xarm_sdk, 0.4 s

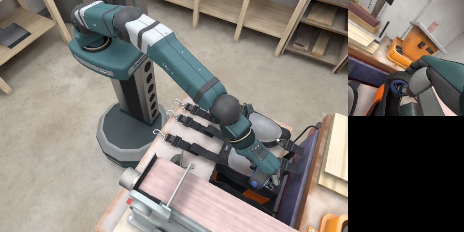R 281 799 1053, 4 26 -97, 32 91 26, 26, tips 14 26 124, 20 68 125, 4 68 125. Camera 571 683 1678, -46 -27 -85, -50 87 -1
arm.set_servo_cartesian([281.0, 799.4, 1052.7, 165.0, -2.4, 161.5])
arm.set_gripper_position(233)
arm.move_thumb(13.6, 26.4, 124.2)
arm.move_index(19.8, 67.6, 125.1)
arm.move_middle(3.9, 67.8, 125.0)

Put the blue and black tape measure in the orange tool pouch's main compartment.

arm.set_servo_cartesian([291.0, 805.6, 1029.8, 165.0, -2.4, 161.0])
arm.set_gripper_position(106)
arm.move_thumb(16.8, 58.5, 111.4)
arm.move_index(19.8, 46.1, 117.4)
arm.move_middle(4.4, 57.2, 121.2)
